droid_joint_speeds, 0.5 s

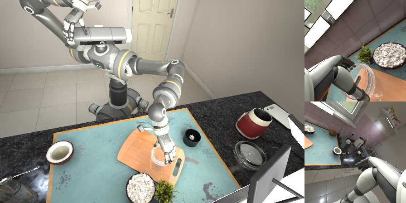R joints 169 18 -65 106 -63 113 -83, 365 16 433, 0 0 -100, 100 0 0, 81, tips 13 -10 103, 18 89 104, 3 90 105, -11 90 102, -24 88 86. L joints 20 112 -2 91 77 -67 69, 581 608 153, 0 0 -100, -50 -87 0, 76, tips 13 7 104, 18 -81 105, 3 -82 105, -11 -79 102, -23 -77 91. Torso joints 164. Camera 897 622 754, -69 -22 -70, -42 90 14

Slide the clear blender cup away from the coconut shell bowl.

[0.01, 0.00, 0.01, -0.01, 0.01, 0.01, 0.00, 0.00, 0.000, 0.000, 0.000, 0.000, 0.000, 0.000, 0.000, 0.000, 0.000, 0.000, 0.000, 0.000, 0.000, 0.000, 0.000, 0.19, 0.06, -0.11, 0.21, 0.01, -0.08, 0.14, 0.25, 0.000, 0.000, 0.000, 0.000, -0.003, 0.000, 0.000, 0.000, 0.000, 0.000, 0.000, 0.000, 0.000, 0.000, 0.000, -0.003]
